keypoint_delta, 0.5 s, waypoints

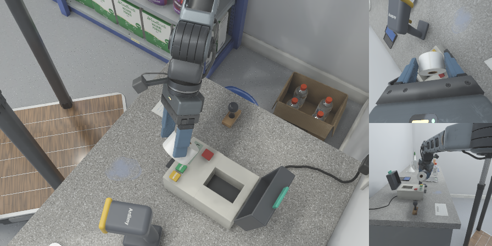R -34 766 383, -17 85 -50, -37 41 83, 67. Camera 948, -1 87 49, 100 1 0

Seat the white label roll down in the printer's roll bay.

R597523477476478487423438449
